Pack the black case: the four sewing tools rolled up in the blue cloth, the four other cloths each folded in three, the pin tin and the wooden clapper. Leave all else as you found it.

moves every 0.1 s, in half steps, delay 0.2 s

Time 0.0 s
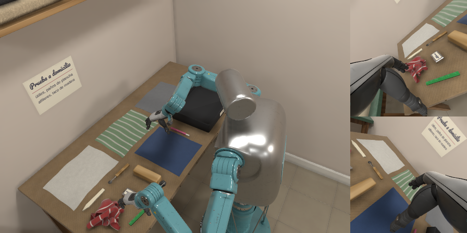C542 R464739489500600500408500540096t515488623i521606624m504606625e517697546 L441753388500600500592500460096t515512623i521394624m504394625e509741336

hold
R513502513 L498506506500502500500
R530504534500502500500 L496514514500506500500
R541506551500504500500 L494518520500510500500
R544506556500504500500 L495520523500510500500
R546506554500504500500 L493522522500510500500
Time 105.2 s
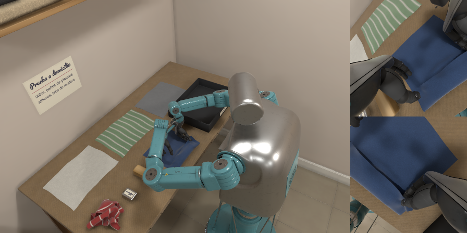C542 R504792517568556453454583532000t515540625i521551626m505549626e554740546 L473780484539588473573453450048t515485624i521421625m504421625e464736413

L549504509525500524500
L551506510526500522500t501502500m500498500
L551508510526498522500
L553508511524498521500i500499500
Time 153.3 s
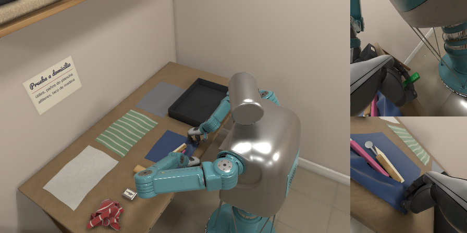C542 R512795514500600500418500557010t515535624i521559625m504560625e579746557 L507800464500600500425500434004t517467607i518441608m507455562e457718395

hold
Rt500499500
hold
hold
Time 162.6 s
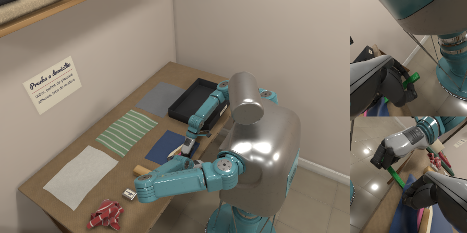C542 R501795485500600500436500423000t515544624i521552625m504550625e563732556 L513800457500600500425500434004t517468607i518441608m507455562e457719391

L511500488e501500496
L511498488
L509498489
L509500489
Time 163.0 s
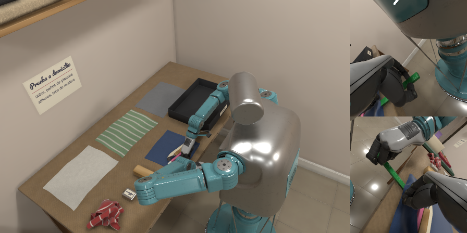C542 R501796485499600500436500423000t515544624i521552625m504550625e563732556 L516800455500600500425500434004t517468607i518441608m507455562e458720389

L508500491
L507500493
L507500493
L506500494
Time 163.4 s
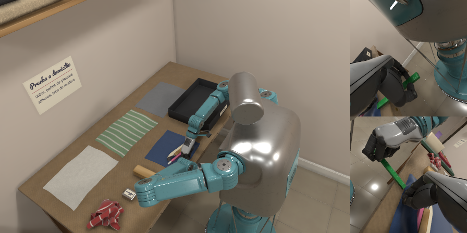C542 R501796485499600500436500423000t515544624i521552625m504550625e563732556 L517800453500600500425500434004t517468607i518441608m507455562e458721388

L503500495
hold
hold
L500500500
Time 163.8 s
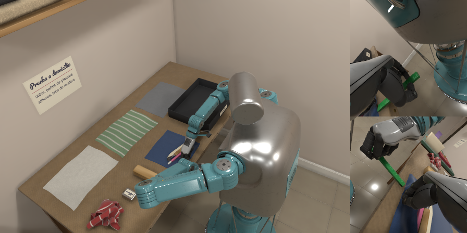C542 R501796485499600500436500423000t515544624i521552625m504550625e563732556 L518800451500600500425500434004t518468607i518441608m507455562e458721386

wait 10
R500492500 L496490495
R500484500t501502499i500498499m500501500 L492482490
R500474500t500494500i500504499m500507500 L491474484
R500472500t500496501i500502500m500504501 L489470483t500497498i502507496
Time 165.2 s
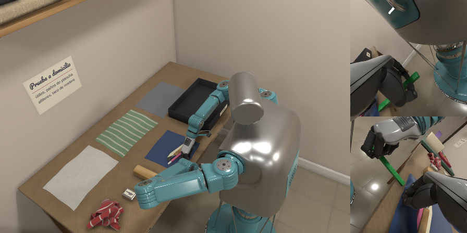C542 R501795485500600500436500423000t515544624i521553626m504550625e563732556 L518798451500600500425500434004t518468607i518441608m507455562e458721386

R500476500t500491501i500507500m500508501 L488472482
R501484498t500496500i500503500m500504500 L487474484
R500490500t500492500i500507500m500508500 L482478488
Rt500498500i500501500m500502500 L476480493
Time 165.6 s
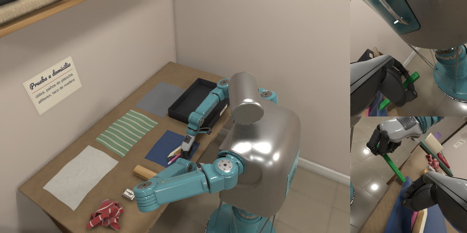C542 R501789485499600500436500423005t515537625i521557625m504557626e563730557 L516793447500600500425500434004t518468607i519441608m507455562e458716380

R499500502t500494500i500506500m500506500 L463480502500498500500
Rt501498500i500502500m500502500 L450482510500496500500
R501502503t500493500i500507500m500507500 L437482518500494500500
R502500504500498500500t500498500i500502500m500502500 L430482523
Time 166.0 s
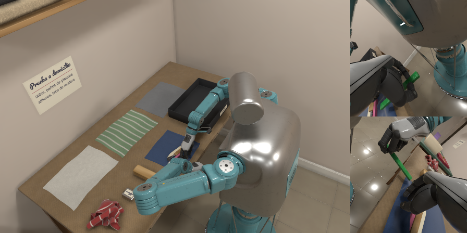C542 R501789485499600500436500423016t515531624i521562625m504563625e563729557 L509788446500600500426500433004t518468606i519441608m507455562e459711375

R501500506t500493500i500507500m500506500 L426484528499494502500
R499500504500498500500t500498500i500502500m500501500 L424486531499494502500
R501500506t500493500i500507500m500506500 L423488533500494500500
R501500506500498500500t500498500i500502500m500502500 L426490535500494500500
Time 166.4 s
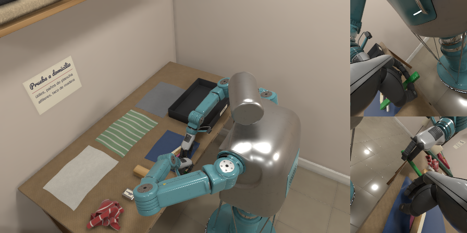C542 R501789486499600500437500422027t515526624i521568625m504568625e563729557 L494785452500600500428500430004t518468606i519441608m507455562e460708373

R501500506t500493500i500506500m500507500 L432494537500494500500
R500500507500498500500t500498500i500501500m500502500 L437496537500494500500
R503500507498498499500t500493500i500506500m500506500 L443498539500494500500e491500535
R503500507500496500500t501498500i500502500m500501500e502492504 L448502542501494503500e492498541
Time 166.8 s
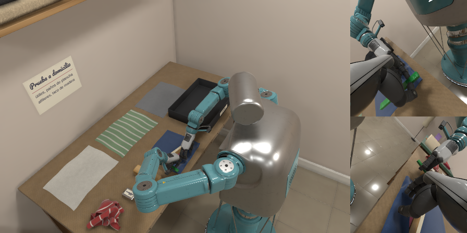C542 R501789487499600500438500421038t515521624i521573625m504574625e564728558 L479783459501600500431500427004t518468606i519441608m507455562e459709377

R501500506t501493500i500507500m500506500 L451504552501494503500e492504548
R500500507500498500500t500498500i500502500m500502500 L455504557500492500500e492510555
R502502508t500493500i500506500m500507500 L457508561500492500500e495512559
R502500508500498500500t500498500i500501500m500502500 L461508566502494501500
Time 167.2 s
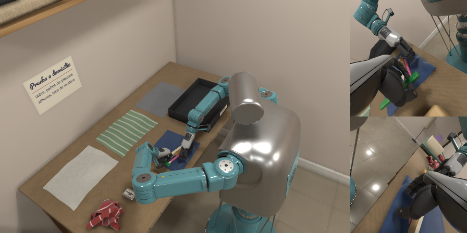C542 R501789488499600500440500420048t515515624i521579625m504578626e564727558 L468783469500600500434500424004t518468606i519441608m507455562e457710386

R501498506500496500500t500494500i500506500m500506500 L470508564501494503500
R501500506t500498500i500502500m500501500 L477510559501494503500
R501500506500498500500t500493500i500507500m500506500 L488510554500494500500
R501500506t500498500i500502500m500502500 L497510548500496500500
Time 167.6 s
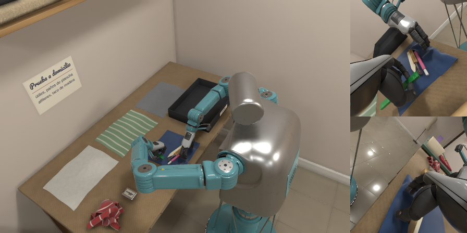C542 R502789490500600500441500419058t515510625i521583625m504584626e565727559 L461785483500600499438500421004t518468606i519441608m507455562e457713399

R501500506500498500500t500493500i500506500m500507500 L508512542502496501500
R501500506t500497500i500502500m500503500 L517516543502496501500e507504536
R501500506500498500500t500493500i500507500m500507500 L522518546502496501500
Rt500497500i500503500m500503500 L527520549
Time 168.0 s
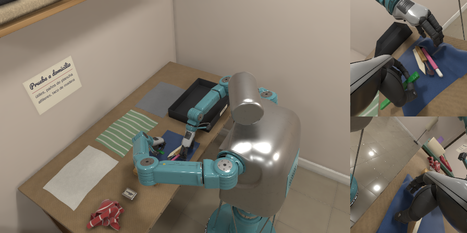C542 R502789491500600500442500418069t515505625i522589626m504589626e566727559 L461787493500600500441500420004t518468606i519441608m507455562e458716409

R501500503t500493500i500507500m500507500 L528520548499498502500
Rt500489499i500509500m500511500 L528520545500496500500
Rt500490499i499507500m500510500 L523518537
R500500500i499506499 L517514528
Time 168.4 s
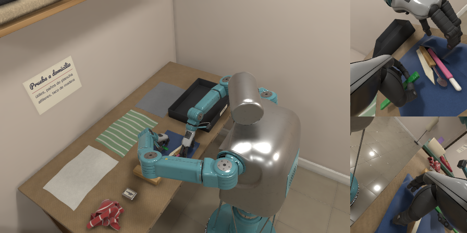C542 R502789492500600500443500418083t515498625i522596626m504596626e566727560 L467791503500600499442499418004t518468606i519441608m507455562e461718418

Ri500503499 L509506516
hold
hold
hold
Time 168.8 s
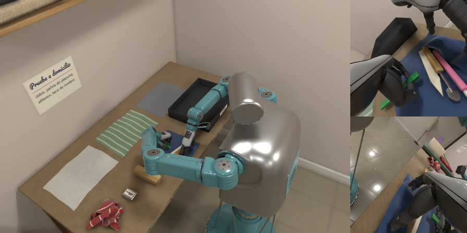C542 R502789492500600500443500418096t515490624i521604625m504604626e566727560 L470794508500600500443500418004t518468606i519441608m507455562e463721424

R499504502 L500504500
R495510504 L500508500
R494514506 L500512500e501500506
R492514504 L499514502
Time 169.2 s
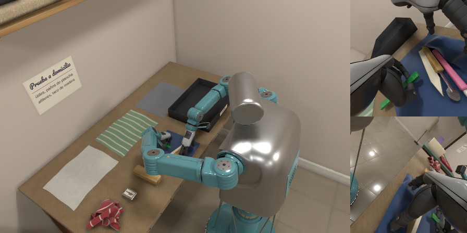C542 R502789492500600500443500418096t515490624i521604625m504604626e567727560 L470794508500600500443500418004t518468606i519441608m507455562e463721424

R492514504 L499514502
R492514504 L501514498
R492516504499500502500 L501514498
R491514506 L500514500
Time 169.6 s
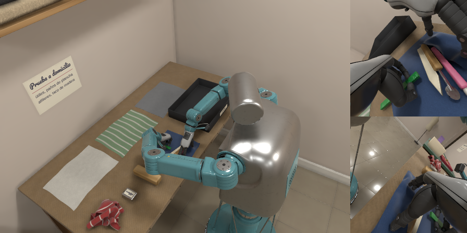C542 R500792493500600500443500418096t515490624i521604625m504604626e566729559 L470797508500600500443500418004t518468606i519441608m507455562e464722425

R494512506 L500512500
R495508504 L500508500
L500504500
R500502500 Lt501498499i500507496
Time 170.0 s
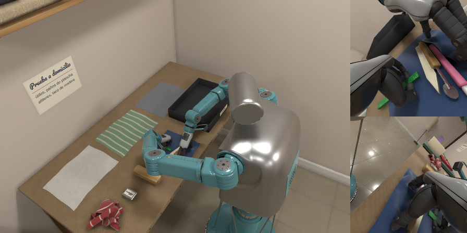C542 R499795494499600499443499418096t515490624i521604625m504604626e566730559 L470800508500600500443500418004t518468606i519441608m507455562e464724425

Lt500495497i500507497
hold
hold
hold
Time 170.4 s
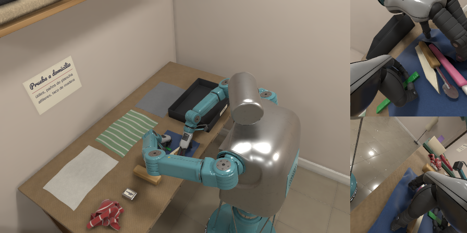C542 R499795494499600499443499418096t515490624i521604625m504604626e566731558 L470800508500600500443500418004t519467606i518441608m507455562e464724425

R504500498
R508500496
R510500492
R510500492
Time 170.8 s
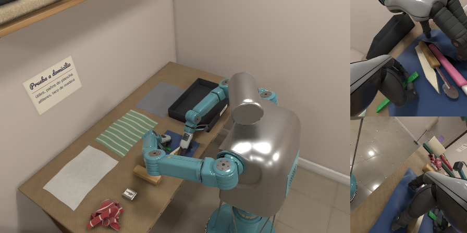C542 R499795494499600499443499418096t515490624i521604625m504604626e566731558 L470800508500600500443500418004t518467606i518441608m507455562e464724425

R513500492
R516500491
R516500491
R514500490
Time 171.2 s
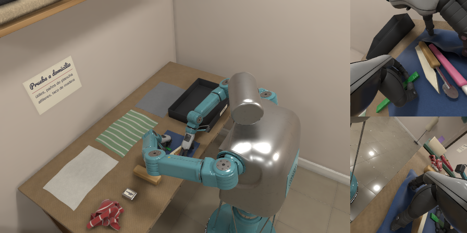C542 R502795492499600499443499418096t515490624i521604625m504604626e567731559 L470800508500600500443500418004t518467606i518441608m507455562e464724425

R514500490
R514500490e502496501
R514500490e502496501
R510500492e502498501
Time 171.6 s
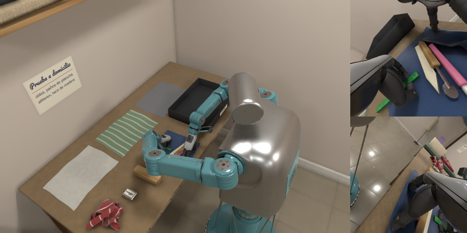C542 R505795490499600499443499418096t515490624i521604625m504604626e568731559 L470800508500600500443500418004t518467606i518441608m507455562e464724425

R509502494
R508500496
hold
hold
